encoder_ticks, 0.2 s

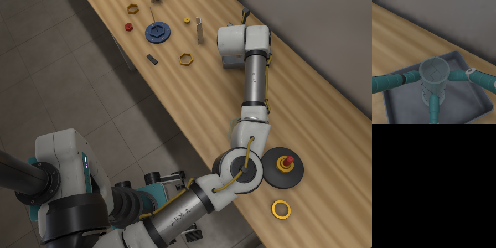R joints 90 -13 -78 55 -116 55 -42, 663 414 104, 44 54 -72, 47 -82 -33, 38, tips 0 -28 199, 24 15 199, -18 11 197. Torso joints 263. Base. Camera 338 -185 881, 1 40 -92, 96 -28 -11
3074,1896,1155,2668,727,2669,1566,38,0,-28,199,24,15,199,-18,11,197,263,0,0,2048

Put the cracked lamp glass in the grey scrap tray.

3064,1898,1148,2672,719,2659,1571,23,0,-21,198,17,5,197,-18,11,198,263,0,0,2048
